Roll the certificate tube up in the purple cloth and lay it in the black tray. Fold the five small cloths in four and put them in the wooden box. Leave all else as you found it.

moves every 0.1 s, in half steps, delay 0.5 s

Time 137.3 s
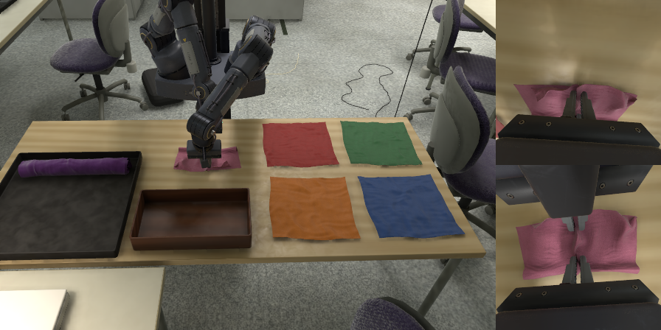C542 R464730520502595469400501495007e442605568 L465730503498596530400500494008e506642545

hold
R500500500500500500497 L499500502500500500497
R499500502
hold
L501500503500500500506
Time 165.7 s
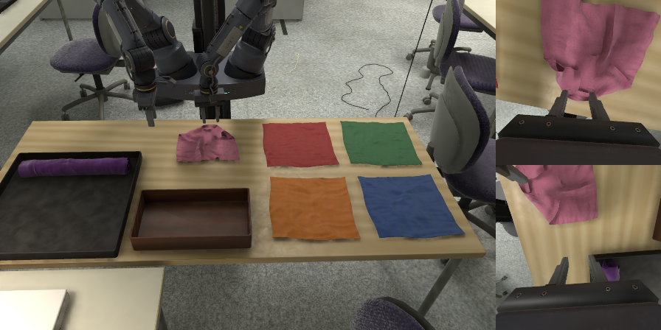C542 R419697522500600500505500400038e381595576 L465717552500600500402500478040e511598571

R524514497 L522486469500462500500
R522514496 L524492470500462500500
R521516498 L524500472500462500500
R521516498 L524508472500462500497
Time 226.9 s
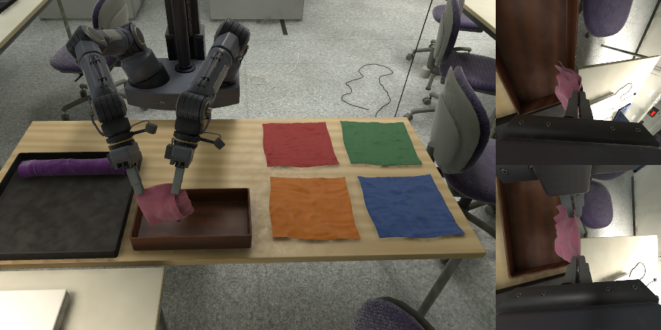C542 R431686427530582452505448415004e378629526 L454686428479583448504448415002e487624533

R501508498 L501508498
R500518492498500499500 L500518492498500499500
R500530485 L500530485
R499534483496502499500 L502534482496500501500
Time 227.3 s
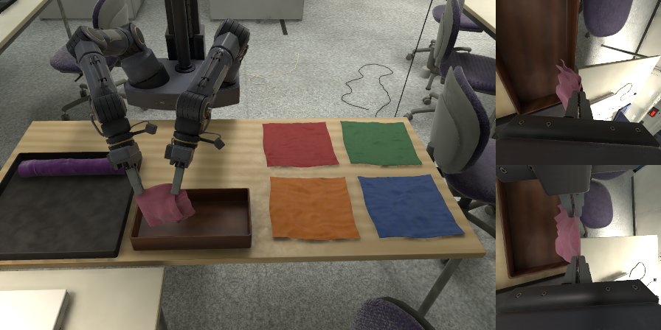C542 R431686427530582452505448415004e378629525 L454686428479583448504448415002e487624533

R502538482 L502538482
R502536482496500501500 L501538484
R501536490 L500536492
R499534502500500500500 L500534500
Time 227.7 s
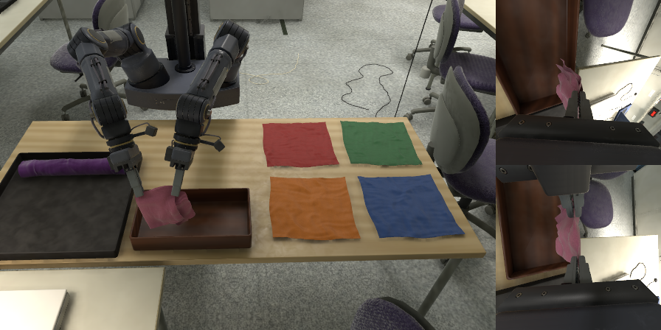C542 R431688426530582452505448415004e379630525 L454688427479583448504448415002e487626532

R499534516504500501500 L500532515500498500500
R500532527504500499500 L500534527504498499500
R499530531504500499500 L501530532506500500500
R496530532506500500500 L498530533506500500500
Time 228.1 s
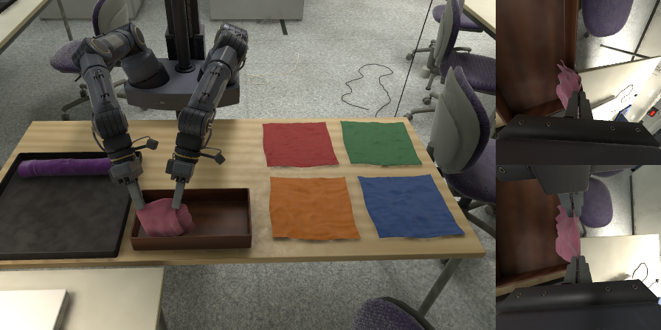C542 R431696421530581450505446416003e382637522 L454696423479582447504446416002e485633529

R498532533508500500500 L498532533506500500500
R498532533506500500500 L498532533506500500500
R501530532506500500500 L499530531506500502500
R498532533508500502500 L498530533508500500500
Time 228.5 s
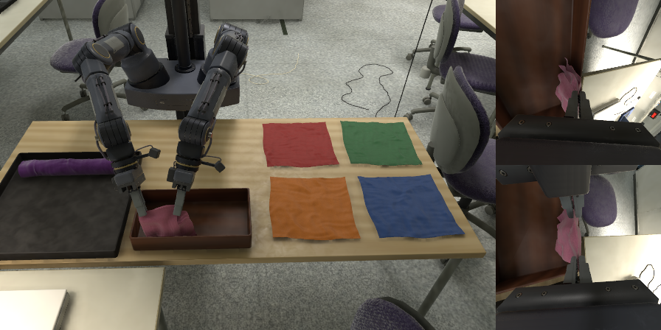C542 R431703423530582451505447415003e380639522 L454703424479582447505447416002e486634529

R498532533510500501500 L500532534510500501500
R498530533510500501500 L500532534510500501500
R499530535510500501500 L500530534510500501500
R499530535510500501500 L497528535513500500500
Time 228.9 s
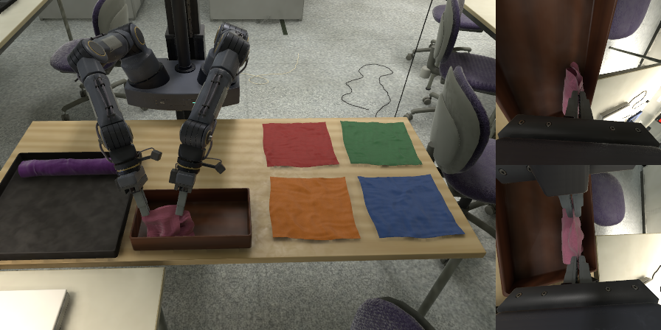C542 R430710429530584455505451413004e377638522 L453710430479585451505451413002e488632530

R498528533513500500500 L497528535513500500500
R498528533513500500500e491518495 L497530535513500500500
R500522527508500500500 L500522525508500500500
R498514518506500500500 L499512516506500502500
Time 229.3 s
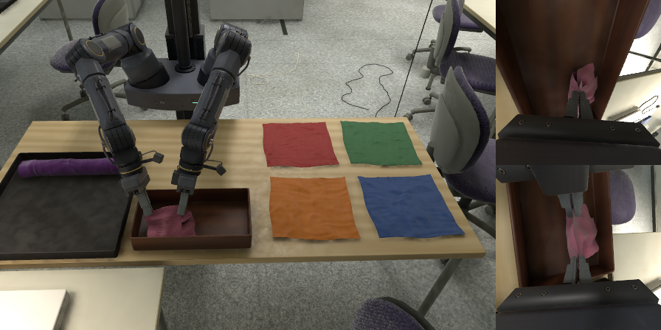C542 R430718436530587460505457410004e376638523 L453718437478588457505457410002e489632530

R500504508 L499506510
R499500504
hold
hold
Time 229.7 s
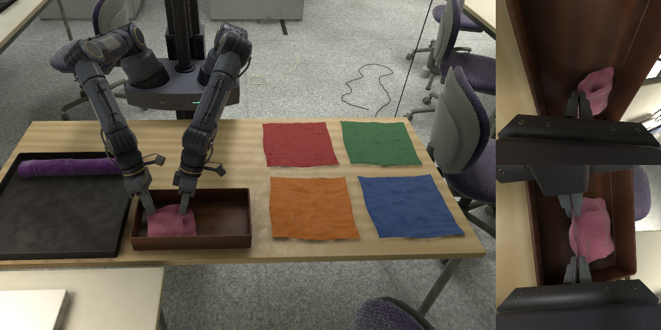C542 R430724443529590468505465406003e374639522 L453725444478591465505465406002e490633530

hold
R501498503500500500514 L499496502500500500515
R501496503
L499496502
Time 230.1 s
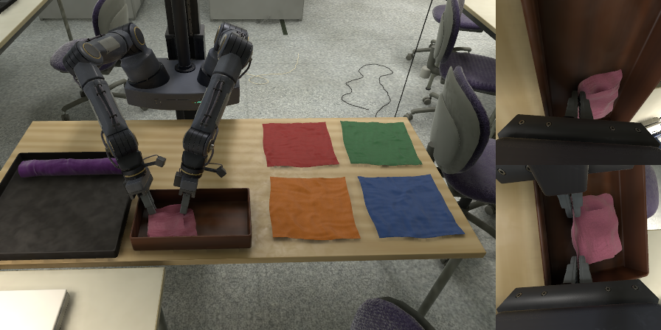C542 R430727445529591470505468405004e374639522 L452727446478592467506468406003e490633529

R499494502 L501496503
R501492504 L501492504
R500486508 L500488508
R500480513 L500480513
R499472516 L499470516500500500517
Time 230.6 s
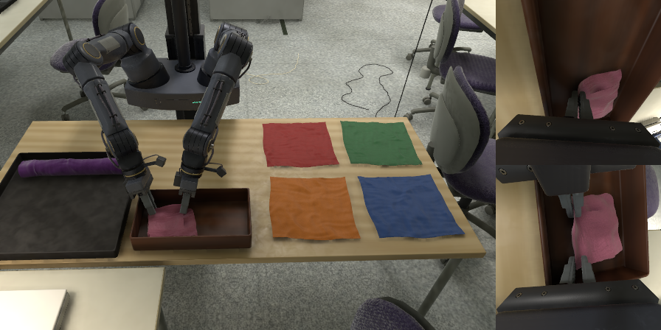C542 R430726445529591471505468405017e374639522 L452726446478592467506468406002e490633529

R499458516500500500503 L498456518
R499444516500500500508 L498444518500500500506
R500430515 L500432515
R500422513500500500510 L500422513500500500508
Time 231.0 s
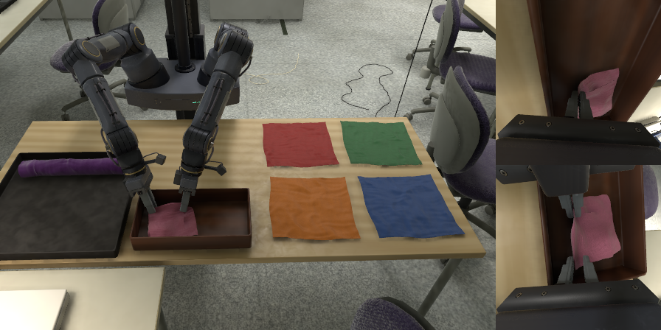C542 R430725446529591470505468405018e373638523 L452725447478592467506468406009e490632530

R500416513 L499416510
R500416513500500500506 L499416510500500500506
R499432510 L499432510
R500450508 L501450509
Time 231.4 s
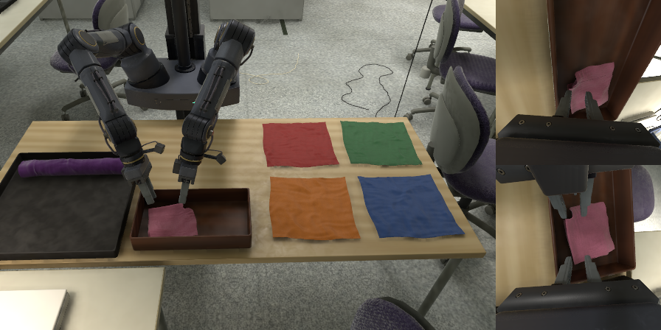C542 R429715449529591470505468405026e372631525 L452715450478592467506468406025e491624533

R499472504 L500472506
R501486503 L499486504
L499494502
hold
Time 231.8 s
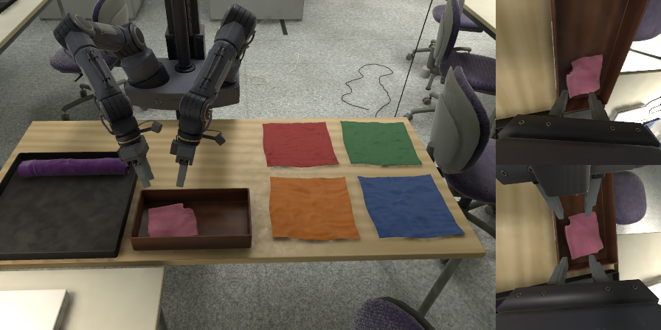C542 R429698451529591470505467406040e370621530 L452699452478592467506467406039e493615538

hold
R499498504
hold
R499498502
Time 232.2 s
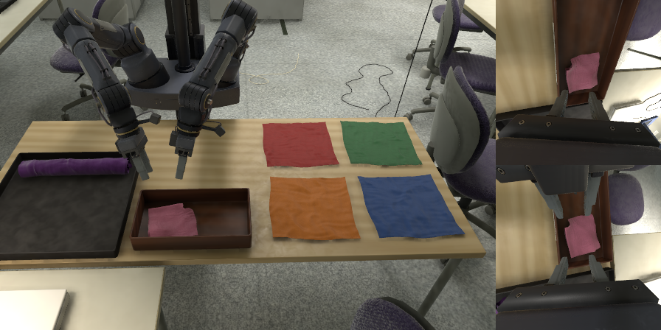C542 R429693452529591470505468405040e370618532 L452694453478592467506468406039e493612541

hold
B500505500
B500513500
B500523500
B500531500
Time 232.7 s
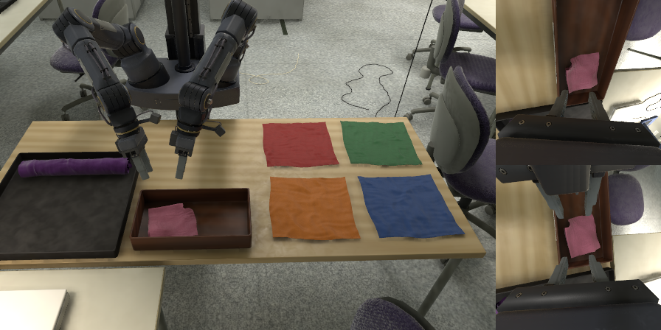C542 R429693452529591470505468405040e370618532 L452693453478592467506468406039e493612541

B500540500
B500548500
B500555500
B500560500
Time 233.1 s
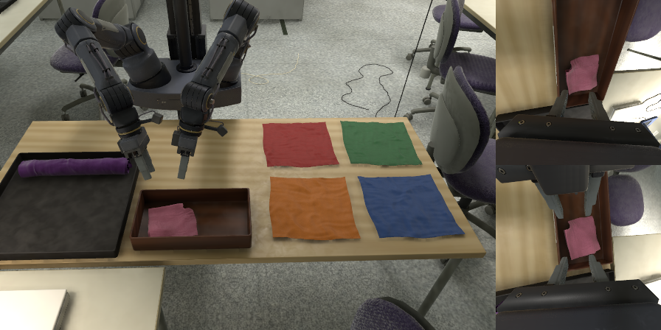C542 R431693452530591470505468405040e372618532 L454693453478592467506468406039e495612541

B500565499
B500569499
B500570500
B500572500
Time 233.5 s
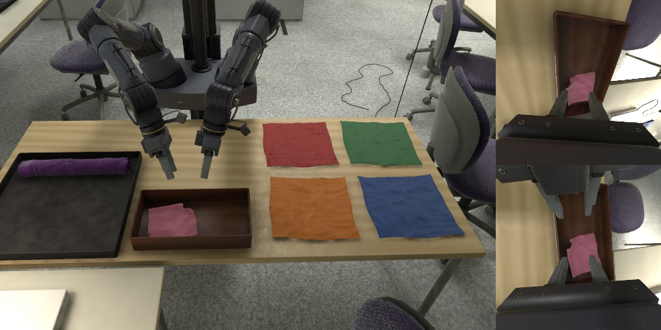C542 R450693453529591470505468405040e388618533 L473693454478592467506468406039e511612542

B500572500
B499569500
B499569500
B500564500
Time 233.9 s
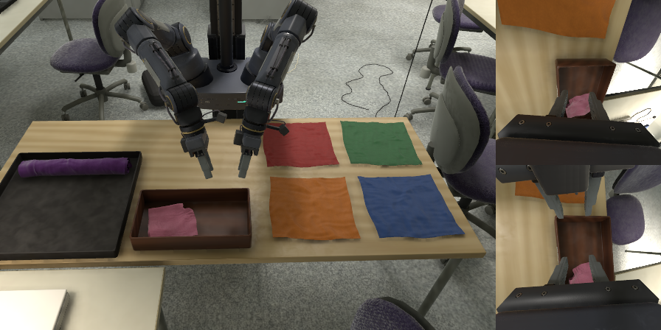C542 R478693454529591470505468405040e414618534 L501693456478592467506468406039e538612543

B500559500
B500552500
B500546500
B500538500
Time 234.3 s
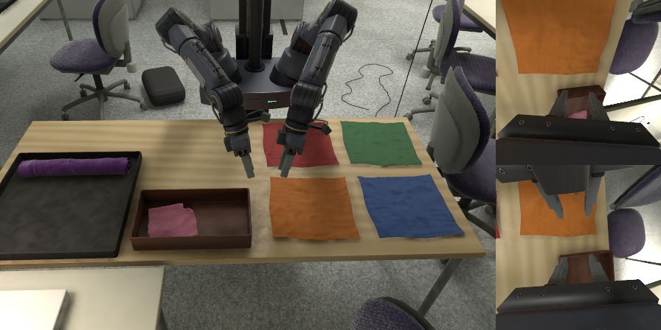C542 R504693456529591470505468405040e445618536 L527693457478592467506468406039e568612545

B500530500
B500520500
B500511500
hold
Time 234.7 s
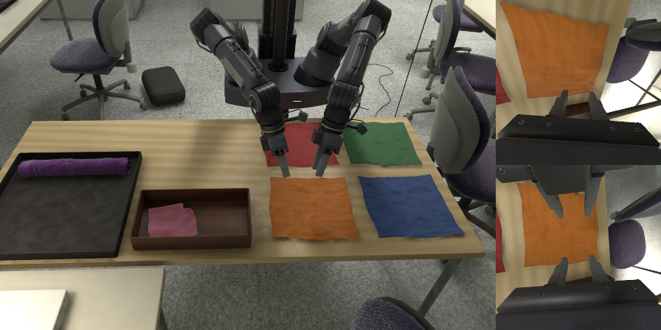C542 R532693457529591470505468405040e470618537 L555693459477592467506468406039e593612546

hold
hold
hold
hold
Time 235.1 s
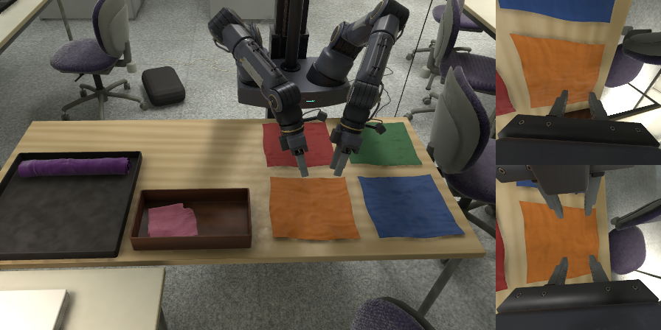C542 R543693458529591470505468405040e483618538 L566693459477592467506468406039e606612547

R491512501503502503500 L506512500505500497500
R481526500508502509500 L513526500508500494500
R471540497513504512500 L518540497514500490500
R468546496517504514500 L522546496516500488500
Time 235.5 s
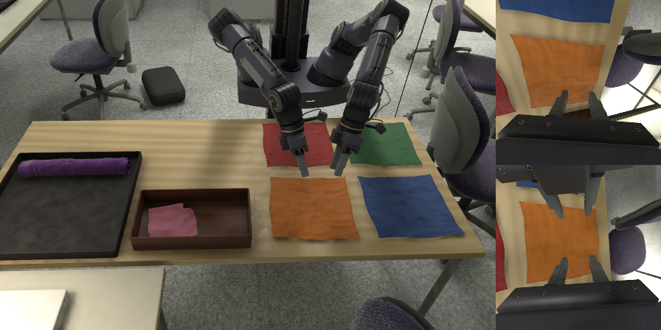C542 R543693458529591470505468405040e484618538 L566693459478592467505468406039e607612547

R465550497518504516500 L524550497519500487500
R465552499518504516500 L526552496519500487500
R465550497516504516500 L525550495517502486500
R463550497516506516500 L525550495517502486500
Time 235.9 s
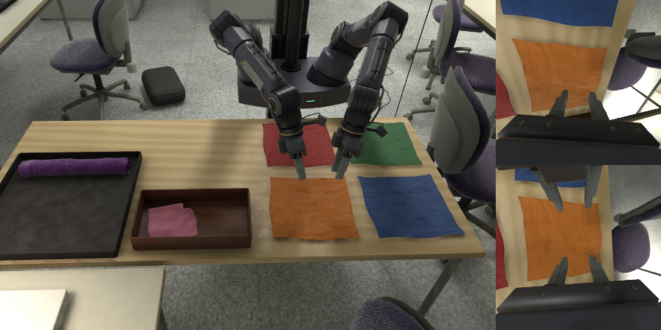C542 R541697458525593474505471404040e484619537 L568697459480594471505472404039e606614545

R465548497516506516500 L525550495517500486500
R466546500516504516500 L524548497516500488500
R473536500513502512500 L519536500513500492500
R483524501508502509500 L513522500508500494500
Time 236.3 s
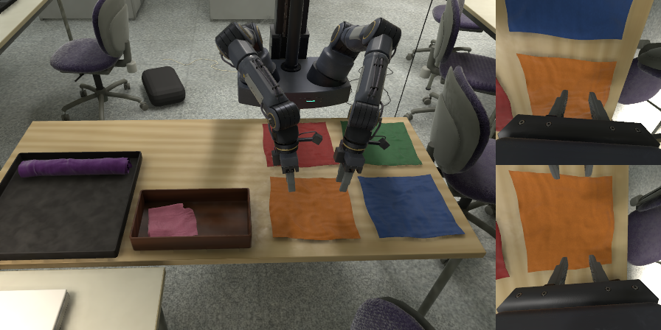C542 R533708457514598485504485401040e489627533 L573708458489598484502484401039e602624539

R491512501505502506500 L508512502506500495500
R495504503 L503504503
hold
hold
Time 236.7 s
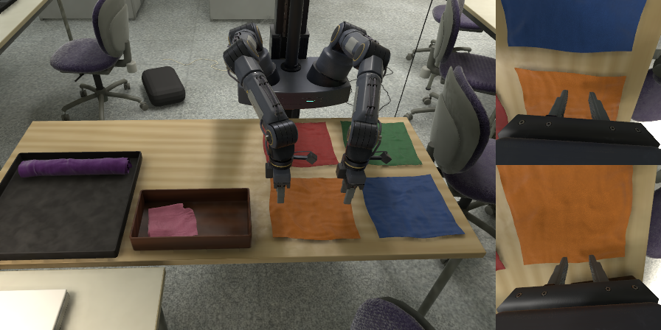C542 R527717456504600496502496400040e495638529 L577717456497600495501495400039e597639534

hold
hold
hold
L501498504
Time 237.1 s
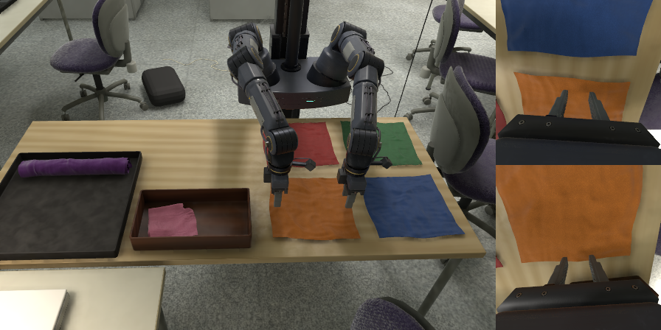C542 R524721456500600500501500400040e498643527 L579721456500600500501500400039e594647532

hold
L503498505
hold
L501498504
hold
R500508508 L501508509
R500524519 L504524520
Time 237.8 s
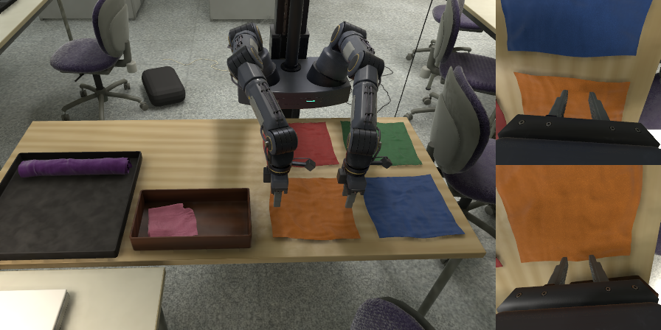C542 R524721456500600500501500400040e498643527 L579721456500600500501500400039e594647532

R500534521 L505534523
R502534513 L504534514
R501528504 L501528504
R499520502 L499520502
R499512502 L499512502
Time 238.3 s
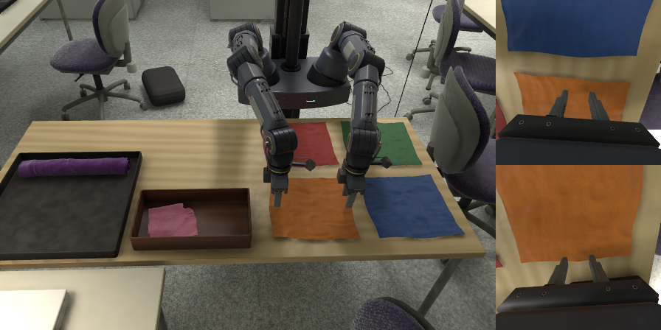C542 R524721456500600500501500400040e497643527 L579721456500600500501500400039e594646532

R499508502 L499508504
R499504502 L499506504
hold
hold
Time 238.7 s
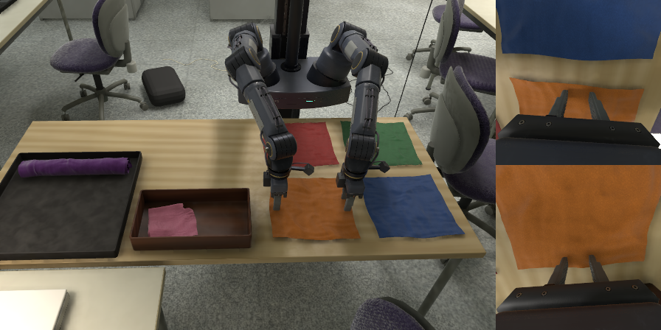C542 R524728458500600500501500400040e496644527 L580728459500600500501500400039e596645532

hold
R499504502500500500490 L501504504500500500490
L501504504500500500490
L501504503500500500490
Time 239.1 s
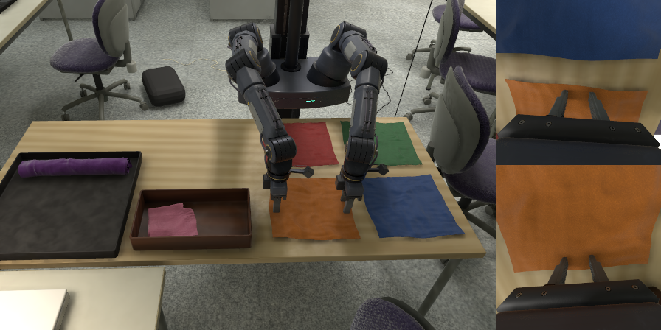C542 R524731458500600500501500400040e496645527 L580730459500600500501500400039e596647532

hold
hold
L499504504
R499504504500500500490 L499504504500500500492
R499504504500500500490
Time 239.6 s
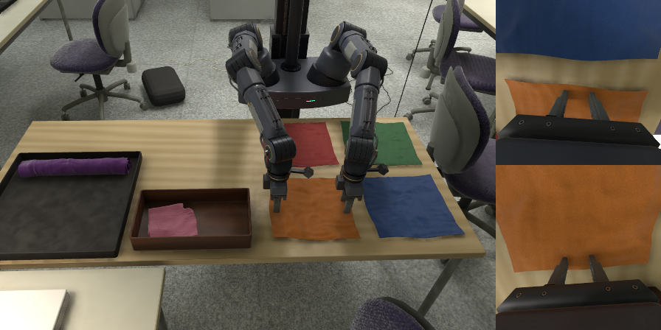C542 R524731458500600500501500400040e497645527 L580730459500600500501500400039e596647532

hold
hold
R499504502500500500492 L501504503500500500490
hold
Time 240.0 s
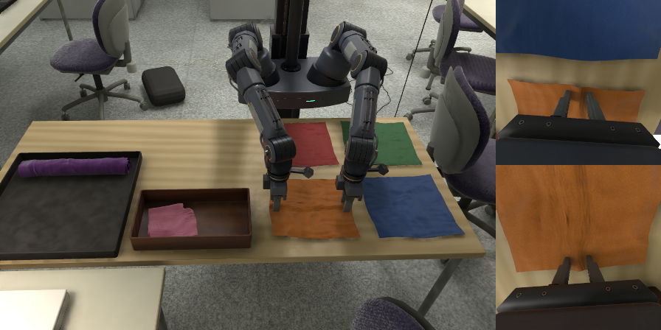C542 R524731458500600500501500400030e497645527 L580730459500600500501500400030e596647532

hold
hold
hold
hold
R501504504500500500494 L501504504500500500494
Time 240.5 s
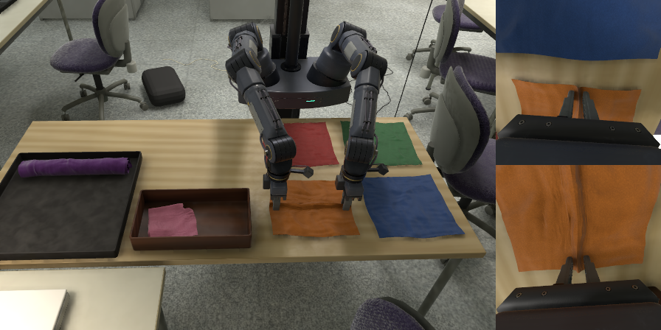C542 R524731458500600500501500400021e496645527 L580730459500600500501500400016e596647532

R501504504500500500494 L501504504500500500494
R499504504500500500495 L501504504500500500494
hold
L499504502500500500495
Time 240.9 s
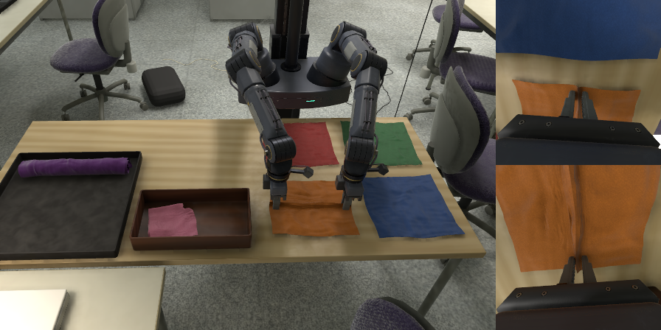C542 R524731458500600500501500400013e496645527 L580730459500600500501500400012e596647532

hold
hold
hold
hold
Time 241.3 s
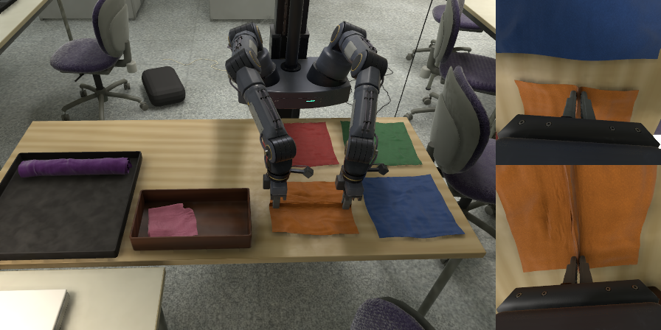C542 R524731458500600500501500400004e496645527 L580730459500600500501500400004e596646532

hold
hold
hold
R499502502 L501502504
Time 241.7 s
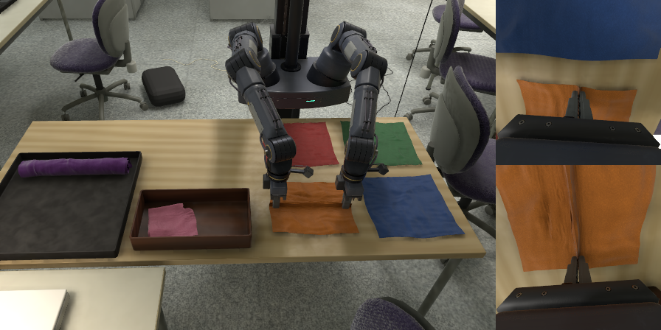C542 R524731458500600500501500400002e496645527 L580731459500600500501500400002e596647532

R499500502 L501500504
R499494502 L499494502
R499484504 L499484502
R499472504 L499472504
R501462503 L501462504
R501468503 L501466504
R501478503 L501480503
L499490502
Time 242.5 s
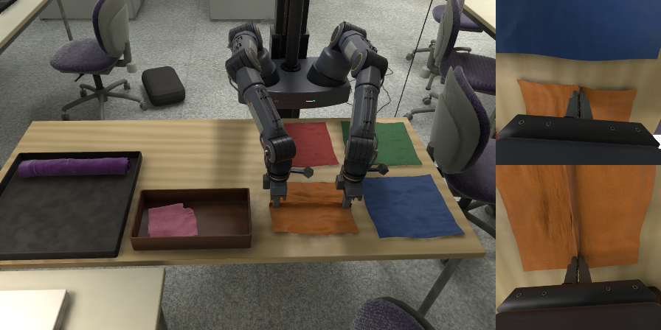C542 R524730458500600500501500400002e496645527 L580730459500600500501500400002e596646532

R501496503
L501498503
hold
hold
